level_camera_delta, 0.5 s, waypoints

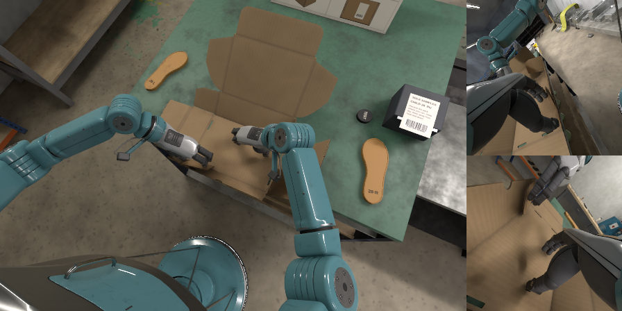R -4 689 267, 4 99 10, -87 -1 50, 71, tips 15 2 124, 21 88 125, 4 89 125. L -167 651 219, 8 100 -4, -96 9 26, 50, tips 15 -14 124, 21 -80 125, 4 -80 125. Base. Camera 707, -8 94 33, 100 8 0

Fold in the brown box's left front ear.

R501510498500500501496t500503500i500500501m500499500 L493432482507492496499t501500500i500500500m500500500 B500500500
